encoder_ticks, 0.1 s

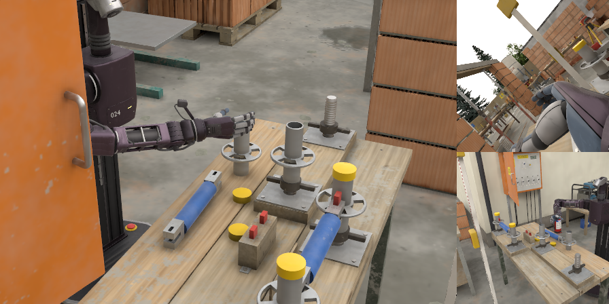R joints 93 42 -101 110 134 19 41, 532 56 977, -2 100 2, 99 2 10, 74, tips 12 -4 104, 17 83 105, 3 82 105, -11 83 102, -24 83 88. Torso joints 479. Base. Camera 1476 -1265 1744, -52 70 -48, 80 60 1
3104,2528,898,3305,3577,2268,2512,74,12,-4,104,17,83,105,3,82,105,-11,83,102,-24,83,88,479,0,0,2048

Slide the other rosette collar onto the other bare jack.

3019,2540,935,3344,3491,2252,2526,74,13,-4,104,17,82,105,3,82,105,-11,83,102,-23,83,88,479,0,0,2048
